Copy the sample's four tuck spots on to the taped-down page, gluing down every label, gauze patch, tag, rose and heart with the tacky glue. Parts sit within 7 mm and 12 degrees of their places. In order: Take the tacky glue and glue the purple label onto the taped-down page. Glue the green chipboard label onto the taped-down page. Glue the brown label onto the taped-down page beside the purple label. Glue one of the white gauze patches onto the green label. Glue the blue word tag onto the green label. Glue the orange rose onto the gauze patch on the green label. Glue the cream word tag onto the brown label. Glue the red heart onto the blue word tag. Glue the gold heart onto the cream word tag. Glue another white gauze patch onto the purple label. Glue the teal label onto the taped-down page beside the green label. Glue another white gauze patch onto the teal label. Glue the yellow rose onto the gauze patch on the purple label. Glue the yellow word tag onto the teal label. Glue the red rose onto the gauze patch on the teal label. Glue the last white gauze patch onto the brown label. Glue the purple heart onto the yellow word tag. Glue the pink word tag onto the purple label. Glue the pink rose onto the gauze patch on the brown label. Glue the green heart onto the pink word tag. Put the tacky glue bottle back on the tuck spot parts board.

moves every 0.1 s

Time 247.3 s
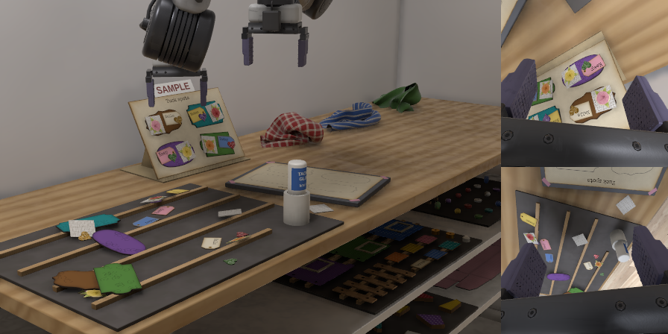C515 R511541608500600500598500478094e534509685 L462564625500600500400500492094e471521544

hold
hold
Re505504498
Re513508494
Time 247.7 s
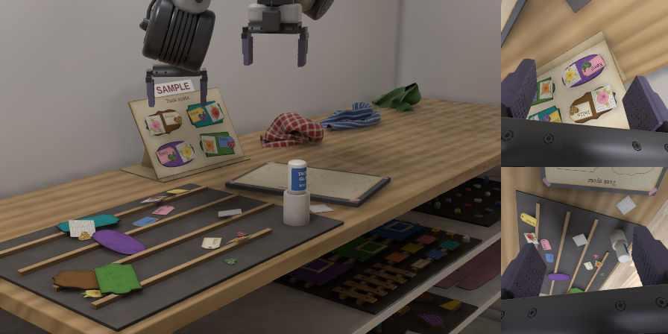C515 R511541608500600500598500478094e534509685 L462564625500600500400500492094e471521544

Re518511492
R501501496500500500493e516511489 L500500496500499500493
R502505487e507511483 L498501485500497500500
R505509472 L495502469501493501500
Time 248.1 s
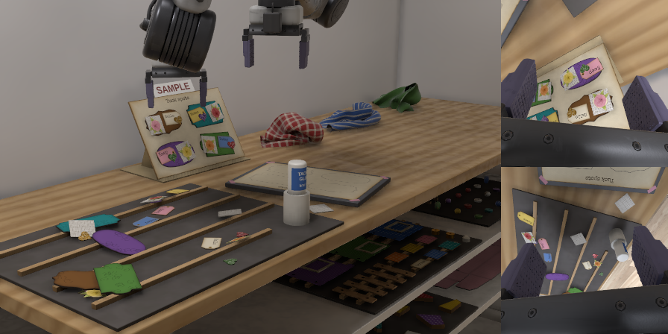C515 R512543605500600500598500478090e540514680 L462564621500600500401500489091e472521541

R508514455 L491504450501490501500
R510518444500500500493 L490505438501487502493
R510522440 L490506433501486502500
R510525442500500500493 L490508434502485501493
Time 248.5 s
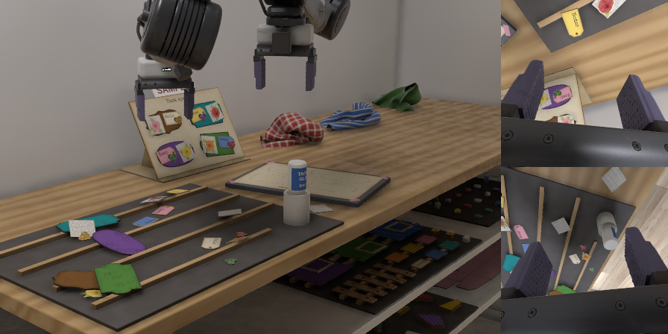C515 R516551582500600500598500478076e539519662 L458566596498600502404498471076e475517519

R510529445 L489510434502485501500
R509534449500500500493 L489511434502486501493
R508541457 L490512434502486501500
R506542468499500501493e513503469 L490514435502486502500
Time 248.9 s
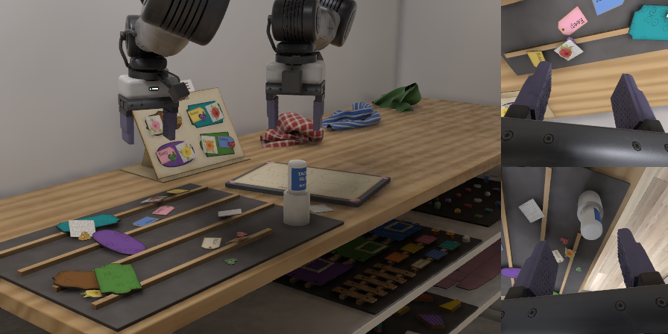C515 R519566563500600501598500478062e540521643 L453571569496600505412498452066e479505495

R503535483 L490517436502485502500
R502523494499500500493 L490520437502485501500
R499511500 L490523439502486501500
R500504501500500500494 L491529442502486501497
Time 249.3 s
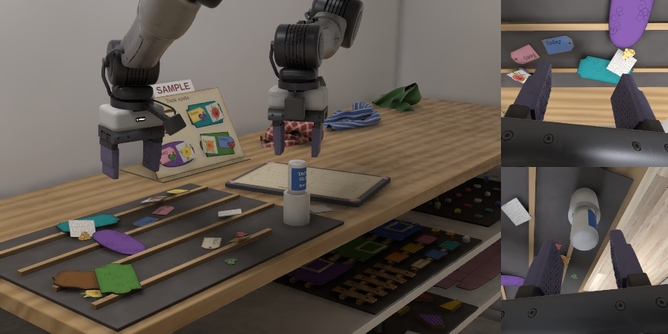C515 R520574560500600500598500478047e543522638 L449580544493600506424499435066e484492480

L493537448502486501497
L493539460502487501500
L497533477501491500500
L498522491501495500500
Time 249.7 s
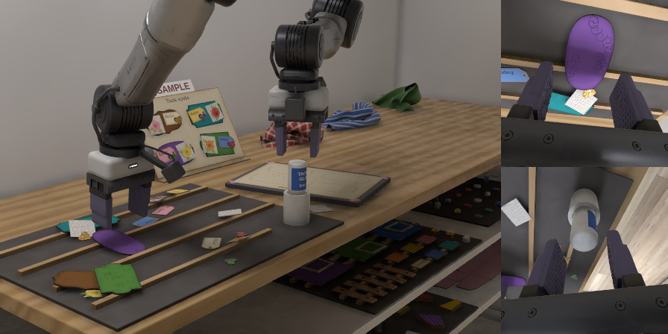C515 R520574560500600500598500478046e543522638 L447594530491599508435500424063e488492479

L499511498
L500503500500499501500
hold
hold
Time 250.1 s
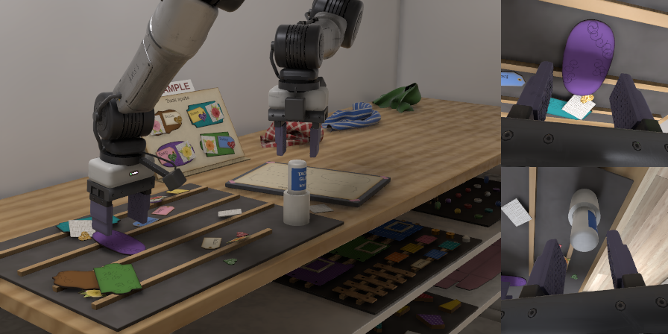C515 R520574560500600500598500478046e543522638 L447595530490599508436500423063e489493480

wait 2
R500507500 L500506499500499499500
R499514499 L499512499500498499500
R500522500 L498516500
R500526500 L499515501
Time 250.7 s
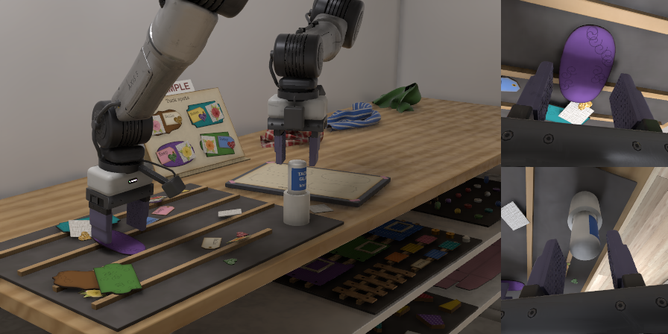C515 R520579560500600500597500478046e544522637 L447599529491599508438501422063e489496482

R500526500 L499512501
R500522499e507501493 L499507501
R500515499e510502493 L500503500
R501510500e510502495
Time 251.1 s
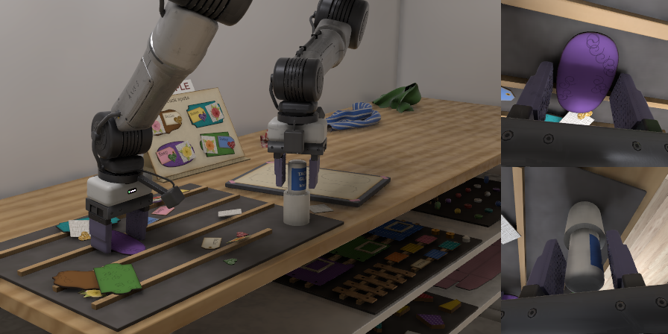C515 R520588560500600500598500478046e547522634 L446603530491599508438500422063e489498484

Re506501497 L500501500
R500502500
hold
hold
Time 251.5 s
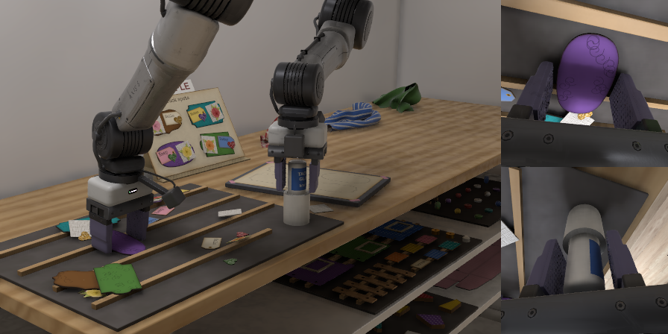C515 R520590560500600500598500478046e548523634 L447603530491599508438500422063e489498484

R500499500500500500496 L500501500500500500496
hold
hold
R500500501500500500496
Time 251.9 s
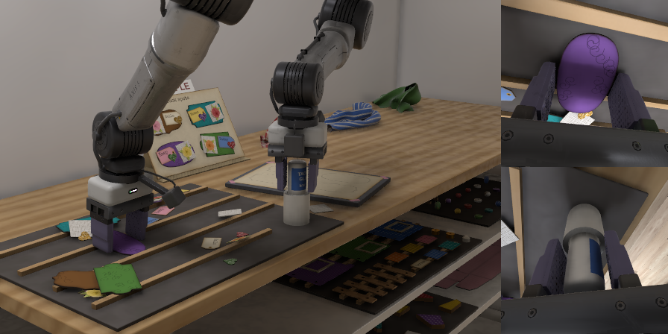C515 R520589560500600500598500478040e548523634 L447603530491599508438500422059e489498484

R500500500500500500496 L500501500500500500496
R500500500500500500496
R500500500500500500496 L500501501500500500496
R500500500500500500496
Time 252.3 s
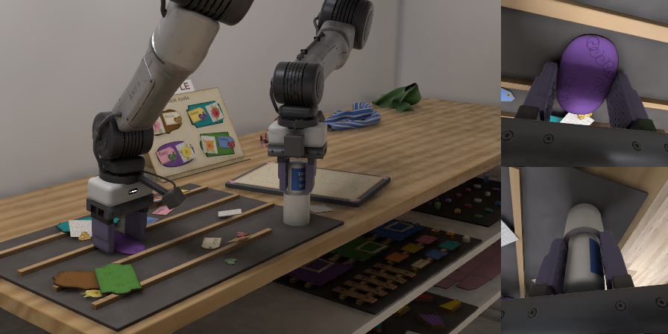C515 R520589560500600500598500478032e548523634 L447603530491599508438500422055e489498484

R500500501500500500496
R500500501500500500496
hold
R500500500500500500496
L500500501
R500496500 L500496501
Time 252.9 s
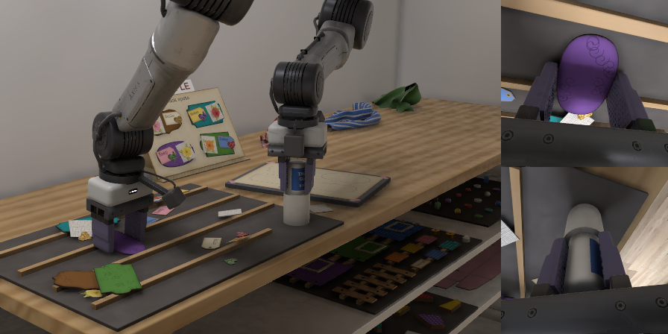C515 R520589560500600500598500478031e548523634 L447603530491599508438500422055e489498484

R500491500 L500491500
R500483500 L499484499
R500477500 L500481499
R500471500 L500486500
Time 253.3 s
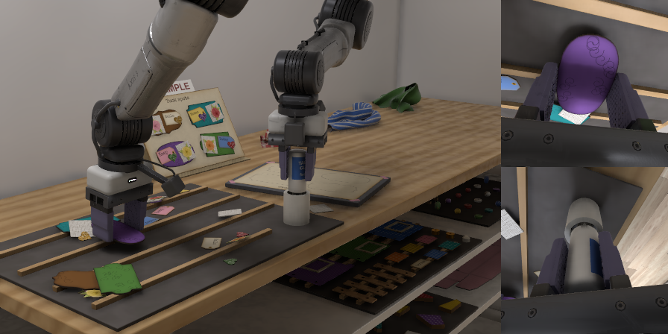C515 R520583560500600500598500478031e548523635 L446597530491599508438500422055e489495481

R500470500
R500480500
R500492500 L499500501
hold
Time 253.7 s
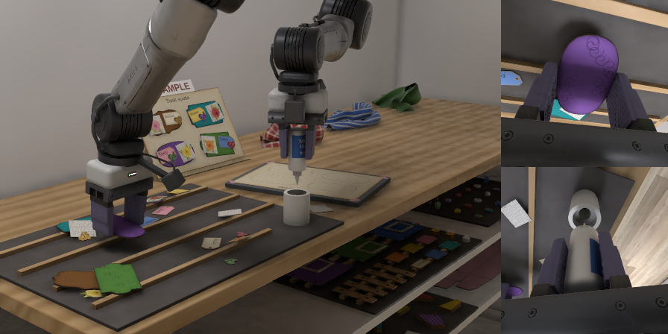C515 R520575560500600500598500478031e548523636 L447596530491599508438500422055e489494480

hold
R505498509
R512496520
R521497537
